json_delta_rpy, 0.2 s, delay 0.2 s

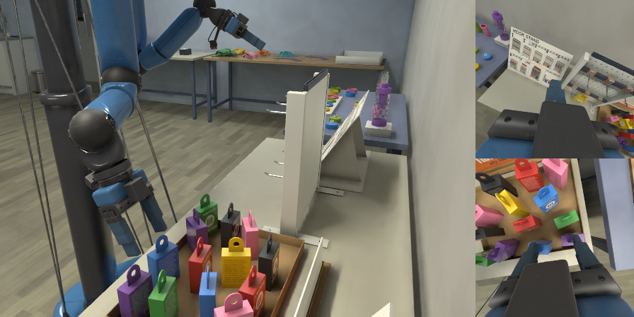R 157 -542 903, 35 -18 -92, -53 -85 -4, 71. L 490 88 1198, 80 -25 -54, -25 -97 7, 0. Base. Camera 258 -1136 1301, 12 92 -38, 99 -13 0

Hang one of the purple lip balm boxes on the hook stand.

{"right": {"position": {"x": -5.3, "y": -5.8, "z": -6.6}, "rotation": {"roll": -1.1, "pitch": -1.3, "yaw": -0.7}}}
